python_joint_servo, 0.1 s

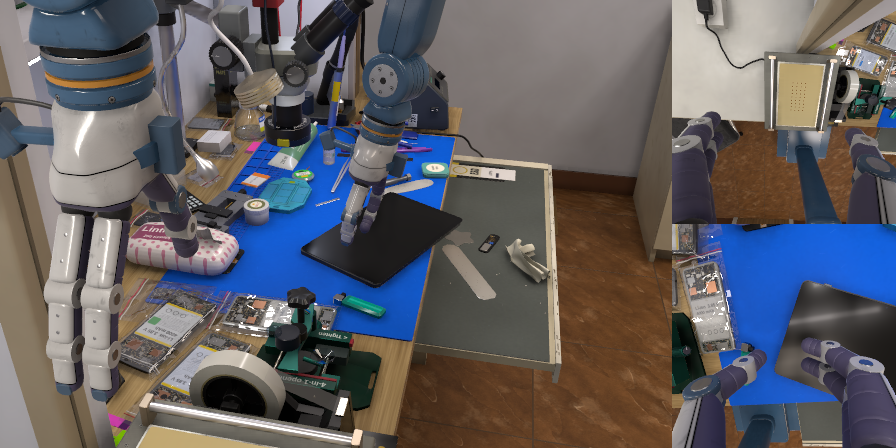R joints 115 26 104 -4 1 76, 510 -322 845, 21 10 -97, -10 -99 -12, 36, tips 0 -27 146, 12 26 146, -12 26 146. L joints 148 0 100 0 -47 90, 546 226 1114, 0 0 -100, 0 -100 0, 126, tips 0 75 145, 12 -74 147, -12 -74 147. Torso joints 827. Camera 329 581 1413, 19 -83 -52, -97 -22 0
right.servo_j([2.011, 0.458, 1.817, -0.077, 0.017, 1.326])
right.gripper.move(0.036)
right.move_thumb(0.000, -0.027, 0.146)
right.move_index(0.012, 0.026, 0.146)
right.move_middle(-0.012, 0.026, 0.146)
left.servo_j([2.592, 0.001, 1.751, 0.000, -0.823, 1.570])
left.gripper.move(0.126)
left.move_thumb(0.000, 0.075, 0.145)
left.move_index(0.012, -0.074, 0.147)
left.move_middle(-0.012, -0.074, 0.147)
torso.move(0.827)

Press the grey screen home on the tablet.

right.servo_j([1.962, 0.546, 1.678, -0.462, -0.182, 1.796])
right.move_thumb(0.000, -0.028, 0.145)
right.move_index(0.012, 0.027, 0.146)
left.servo_j([2.593, 0.003, 1.753, -0.003, -0.822, 1.570])
